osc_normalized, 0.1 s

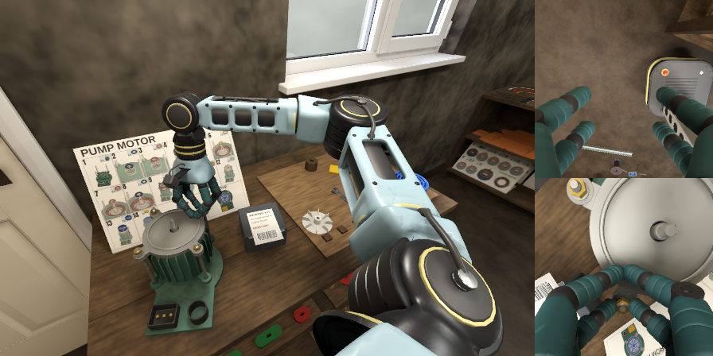R 481 -254 188, -8 15 -99, 88 47 0, 0, tips 18 -6 130, 19 7 131, -19 11 131, -19 -14 131. L 303 400 241, 0 0 -100, 0 -100 0, 56, tips 19 36 131, 19 -36 131, -19 -37 131, -19 36 131. Base. Head -49 37. Camera 109 -66 574, 52 -60 -61, -76 -65 0

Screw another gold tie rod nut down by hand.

[0.022, -0.003, -0.001, 0.002, -0.001, -0.348, 1.00, 0.000, 0.000, 0.000, 0.000, 0.000, 0.000, 0.000, 0.000, 0.000, 0.000, 0.000, 0.000, 0.000, 0.000, 0.000, 0.000, 0.000, 0.000, -0.01, 0.000, 0.000, 0.000, 0.000, 0.000, 0.000, 0.000, 0.000, 0.000, 0.000, 0.000, 0.000, 0.000, 0.000, 0.000, 0.000, 0.000]
